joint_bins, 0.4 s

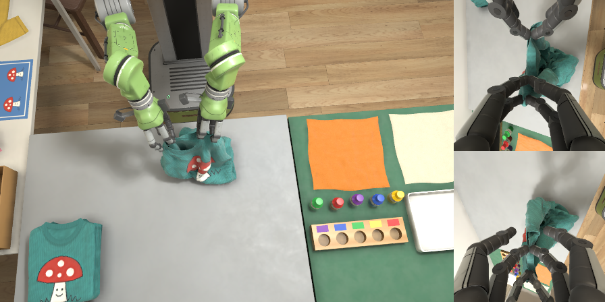R joints -11 23 49 48 147 122 -32, 677 -44 230, 33 22 -92, -94 -3 -34, 44, tips 18 -29 147, 18 31 147, -18 7 148, -18 -8 148. L joints -7 20 53 48 54 -122 52, 673 71 235, 34 -25 -91, -94 -2 -34, 0, tips 19 3 146, 18 -6 148, -18 -16 145, -18 0 144. Torso joints 717. Base. Camera 1047 91 1179, -32 3 -95, 10 100 0

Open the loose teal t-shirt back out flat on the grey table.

128 128 127 130 128 129 128 89 128 128 128 128 128 128 128 128 128 128 128 128 128 127 127 130 129 127 129 0 128 128 128 128 128 128 128 128 128 128 128 128 124 128 128 128
